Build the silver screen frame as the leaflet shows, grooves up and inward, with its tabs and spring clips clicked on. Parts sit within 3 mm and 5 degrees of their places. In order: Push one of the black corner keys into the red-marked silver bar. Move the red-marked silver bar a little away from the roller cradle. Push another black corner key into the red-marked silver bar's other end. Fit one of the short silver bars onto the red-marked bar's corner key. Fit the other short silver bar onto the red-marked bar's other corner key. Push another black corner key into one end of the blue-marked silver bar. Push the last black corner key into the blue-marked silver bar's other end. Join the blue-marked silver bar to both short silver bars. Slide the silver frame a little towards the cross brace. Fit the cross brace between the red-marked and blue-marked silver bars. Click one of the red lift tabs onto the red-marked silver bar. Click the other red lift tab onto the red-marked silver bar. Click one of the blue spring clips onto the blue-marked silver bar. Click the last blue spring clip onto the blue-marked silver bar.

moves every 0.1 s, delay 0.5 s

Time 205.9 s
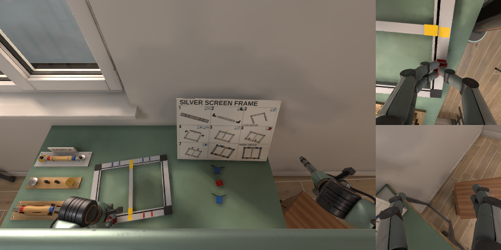C556 R623657302546573550563513423126t500425646i512574647m488574647e631578212 L427688268500600501519501402000t500508645i512494646m488493646e417609193 E500556

L499513500
L499514500
hold
hold
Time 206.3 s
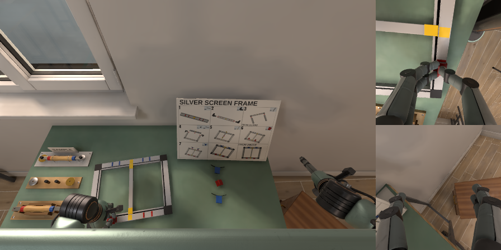C556 R623658303546573550563513423126t500425646i512574647m488574647e630579212 L427688269500600500519500402000t500508645i512494646m488493646e416609194 E500556

L499512499t500490496i500508497m500508497
L499510499t500500501i500501500m500501500
L499508499t500502500i500499500m500499500
L499506499t500503500i500497500m500497500
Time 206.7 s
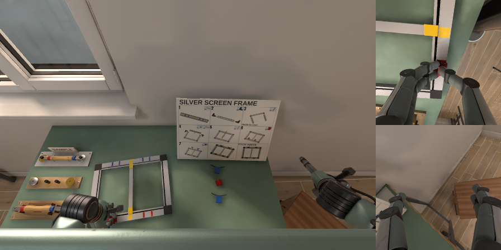C556 R623658303546573550563513423126t500425646i512574647m488574647e630579212 L427689270500600500519500402000t500508644i512494646m488493646e416610194 E500556

L499504499500500500500t500504500i500495500m500495500
L499502499t500504501
L499500499t500505501i500495501m500495501
L499499499t500505501i500495501m500495501
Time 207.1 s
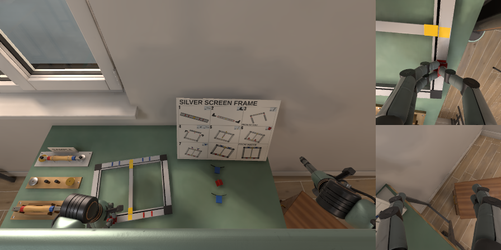C556 R623658302546573550563513423126t500425646i512574647m488574647e630579212 L427688269500600500519500402000t500508644i512494646m488493646e416609194 E500556

L499499499i500497501m500497501
L499498499i500499501m500499501
Lt500500501i500499500
L500499500i500499500m500499500
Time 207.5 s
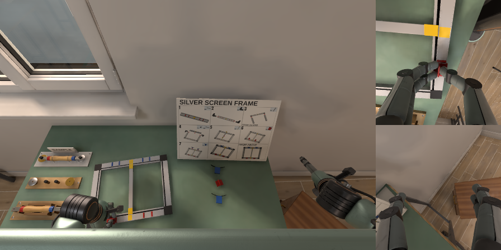C556 R623657302546573550563513423126t500425646i512574647m488574647e631578212 L427688269500600500519500402005t500511644i512490645m488489645e417609193 E500556

Lt500500501i500498500m500499500
hold
Rt500504500i500496500m500496500 L499499500
Rt500512500i500488500m500488500 L499494500
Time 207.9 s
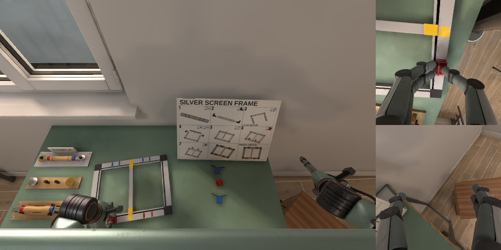C556 R623657302546573550563513423126t500425646i512574647m488574647e631578212 L427688268500600500519500402011t500515644i512488646m488487646e416609193 E500556

L500487499501499500500
Rt500510499i500489499m500489499 L500480499506493501500
Rt500507499i500490499m500490499 L500476499512486503500
Rt500506500i500489500m500489500 L500477498517480503500
Rt500506500i500488500m500488500 L501481497519478501500
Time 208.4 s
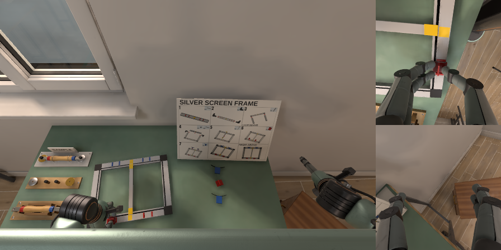C556 R623657302546573550563513423126t500427646i512571647m488571647e631578212 L427687268500600500519500402012t500515646i512486646m488486646e416608193 E500556

Rt500506500i500487500m500487500 L500482497520478500500
Rt500507500i500488500m500488500 L500484498519480499500
Rt500508500i500488500m500488500 L500489499513486499500
Rt500509500i500488500m500488500 L500495500506494500500
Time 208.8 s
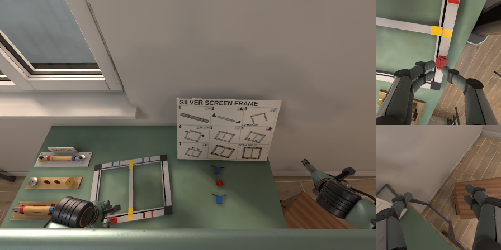C556 R623657302546573550563513423099t500440645i512556646m488556646e631578212 L427678268496599512533513406012t500515646i512486646m488486646e413601184 E500556

Rt500509500i500488500m500488500
Rt500509500i500488500m500488500
Rt500509500i500488500m500488500
Rt500512500i500495500m500495500
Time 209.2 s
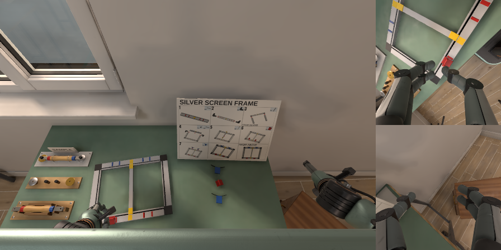C556 R623657302546573550563513423080t500446645i512544646m488544646e631578212 L427672268490593535557534425012t500515646i512486646m488486646e417592175 E500556

Rt500512500i500495500m500495500 L499500500
Rt500512500i500496500m500496500
Rt500509500i500499500m500499500
Rt500511497i500490497m500490497 B499503501
